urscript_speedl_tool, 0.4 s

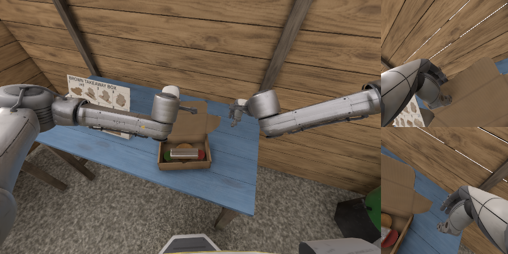R 189 519 478, -17 98 3, 13 0 99, 32, tips 15 27 134, 25 74 136, 6 74 136, -11 75 131. L -65 466 521, -2 93 37, 4 37 -93, 32, tips 15 -27 134, 25 -75 135, 7 -75 135, -11 -76 131. Base. Camera 763, 0 76 64, 100 0 0

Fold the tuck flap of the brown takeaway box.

speedl(in_tool([0.000, 0.000, 0.000, 0.00, 0.00, 0.00]), a=5) # right
rq_move(178) # right
set_thumb([0.000, 0.000, 0.000]) # right
set_index([0.000, 0.000, 0.000]) # right
set_middle([0.000, 0.000, 0.000]) # right
set_ring([0.000, 0.000, 0.000]) # right
speedl(in_tool([0.000, 0.000, 0.001, 0.00, 0.00, 0.00]), a=5) # left
rq_move(195) # left
set_thumb([0.003, -0.010, 0.000]) # left
set_index([0.000, 0.013, 0.000]) # left
set_middle([0.000, 0.014, 0.000]) # left
set_ring([0.000, 0.011, 0.000]) # left
set_base([0.000, 0.000, 0.000])
